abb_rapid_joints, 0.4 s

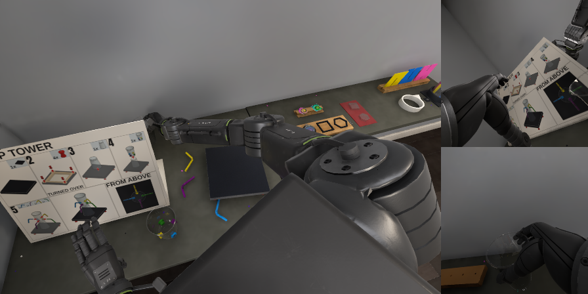R joints 44 29 -67 58 -14 -19 147, 693 -183 89, 53 63 -57, 76 -64 0, 69, tips 13 -2 105, 17 81 106, 3 77 105, -10 75 102, -22 74 92. L joints -12 33 -54 121 -78 -54 90, 373 79 144, 74 -7 -67, -66 6 -75, 81, tips 13 31 89, 18 -110 90, 3 -111 91, -11 -111 87, -26 -105 71. Torso joints 801. Base. Head -41 54. Camera 107 -48 701, 44 -38 -81, -66 -75 0
T_ROB_R: MoveAbsJ [44.1,28.9,-67.2,57.6,-14.1,-18.7,146.7], vmax, fine, tool0;
T_ROB_R: g_MoveTo 68.8;
T_ROB_R: Set_thumb [12.7,-2.2,105.1];
T_ROB_R: Set_index [17.3,81.0,106.0];
T_ROB_R: Set_middle [3.4,77.5,105.2];
T_ROB_R: Set_ring [-10.1,74.8,102.1];
T_ROB_R: Set_little [-22.4,73.8,92.0];
T_ROB_L: MoveAbsJ [-12.3,33.3,-54.2,121.3,-78.2,-54.4,90.4], vmax, fine, tool0;
T_ROB_L: g_MoveTo 80.6;
T_ROB_L: Set_thumb [12.9,31.0,88.6];
T_ROB_L: Set_index [17.7,-110.1,89.6];
T_ROB_L: Set_middle [3.2,-110.5,90.9];
T_ROB_L: Set_ring [-10.9,-110.8,87.5];
T_ROB_L: Set_little [-25.7,-104.6,70.6];
Set_torso [800.8];
Set_base [0.0,0.0,0.0];
Set_head [-41.3,54.4];

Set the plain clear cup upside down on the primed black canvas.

T_ROB_R: MoveAbsJ [47.0,32.8,-70.4,65.0,-6.9,-23.2,143.4], vmax, fine, tool0;
T_ROB_R: g_MoveTo 54.0;
T_ROB_R: Set_thumb [12.5,2.5,105.9];
T_ROB_R: Set_index [17.3,79.0,106.4];
T_ROB_R: Set_middle [3.4,73.6,105.0];
T_ROB_R: Set_ring [-10.1,74.6,102.1];
T_ROB_R: Set_little [-23.1,76.6,90.8];
T_ROB_L: Set_thumb [12.6,31.8,88.5];
T_ROB_L: Set_index [17.7,-110.0,89.9];
T_ROB_L: Set_middle [3.2,-110.5,90.8];
T_ROB_L: Set_ring [-10.8,-110.5,87.8];
T_ROB_L: Set_little [-25.9,-105.6,69.9];
Set_base [0.0,0.1,0.0];
Set_head [-41.2,54.3];
